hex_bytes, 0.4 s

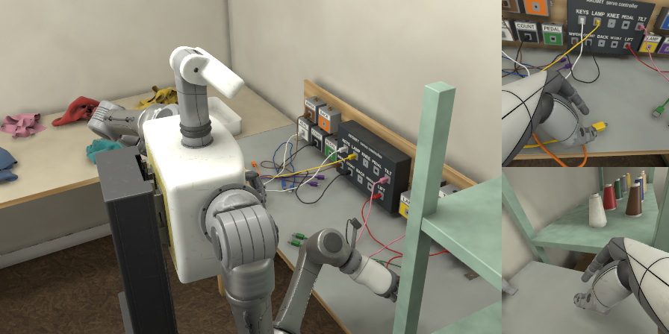R 335 994 1040, 59 71 40, 56 0 -83, 12, tips 15 31 134, 17 71 135, 7 47 80, -11 43 71. L -21 1070 1545, 40 77 -50, -77 -1 -63, 13, tips 15 -30 134, 17 -71 135, 7 -47 80, -11 -43 71. Base. Camera 1916, -2 52 86, 100 4 0

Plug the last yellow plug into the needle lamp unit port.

800800800800800800E258008008008008008008008008008008008007B481397589F7EE753E05800800800800800800800800800800800800800800800
